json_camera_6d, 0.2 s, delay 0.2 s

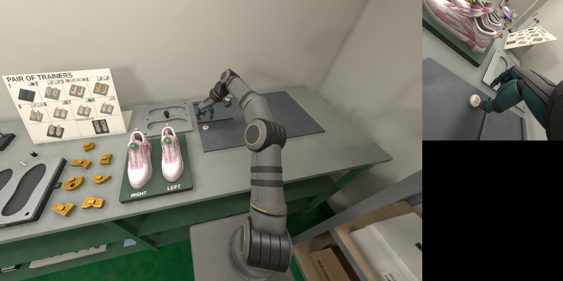R -29 -106 754, 1 67 75, -100 2 -1, 24, tips 13 14 105, 13 65 105, 6 37 62. Base. Head -12 48. Camera 1387, 0 -67 -74
{"arm": {"position": [-0.029, -0.106, 0.754], "rotation": [0.023, 0.745, -0.666, -1.000, 0.021, -0.011], "gripper": 0.024, "thumb": [0.013, 0.014, 0.105], "index": [0.013, 0.065, 0.105], "middle": [0.006, 0.037, 0.062]}, "base": [0.000, 0.000, 0.000], "head": [-0.209, 0.837]}

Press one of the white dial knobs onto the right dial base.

{"arm": {"position": [-0.026, -0.087, 0.781], "rotation": [0.006, 0.740, -0.673, -1.000, 0.008, 0.000], "gripper": 0.024, "thumb": [0.013, 0.014, 0.105], "index": [0.013, 0.064, 0.105], "middle": [0.006, 0.037, 0.063]}, "base": [0.000, 0.000, 0.000], "head": [-0.210, 0.837]}
